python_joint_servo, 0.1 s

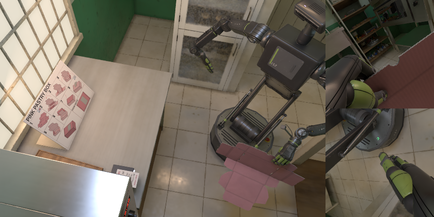R joints -41 61 3 69 92 -95 -24, -20 -487 713, -91 40 -13, 28 35 -89, 30, tips 56 104 74, 27 144 97, 4 153 102, -18 145 97, -40 124 85. L joints -26 54 -26 116 -42 -40 106, 354 305 715, 43 -10 -90, -89 -24 -40, 0, tips 15 -42 123, 20 -55 125, 4 -53 125, -12 -50 121, -28 -52 109. Torso joints 402. Base. Camera 1280 238 2075, -41 -39 -83, -74 67 4
right.servo_j([-0.708, 1.072, 0.051, 1.200, 1.601, -1.652, -0.410])
right.gripper.move(0.030)
right.move_thumb(0.056, 0.104, 0.074)
right.move_index(0.027, 0.144, 0.097)
right.move_middle(0.004, 0.153, 0.102)
right.move_ring(-0.018, 0.145, 0.097)
right.move_little(-0.040, 0.124, 0.085)
left.servo_j([-0.450, 0.947, -0.449, 2.031, -0.731, -0.699, 1.844])
left.gripper.move(0.000)
left.move_thumb(0.015, -0.042, 0.123)
left.move_index(0.020, -0.055, 0.125)
left.move_middle(0.004, -0.053, 0.125)
left.move_ring(-0.012, -0.050, 0.121)
left.move_little(-0.028, -0.052, 0.109)
torso.move(0.402)
base.move(0.000, 0.000, 0.000)

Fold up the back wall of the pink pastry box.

right.servo_j([-0.726, 1.073, 0.062, 1.208, 1.605, -1.645, -0.412])
right.gripper.move(0.029)
right.move_index(0.027, 0.143, 0.097)
right.move_little(-0.040, 0.125, 0.084)
left.servo_j([-0.465, 0.949, -0.440, 2.037, -0.745, -0.699, 1.856])
left.move_thumb(0.019, -0.064, 0.113)
left.move_index(0.020, -0.035, 0.115)
left.move_middle(0.005, -0.050, 0.123)
left.move_ring(-0.012, -0.048, 0.119)
left.move_little(-0.027, -0.051, 0.109)
base.move(0.001, -0.001, -0.001)
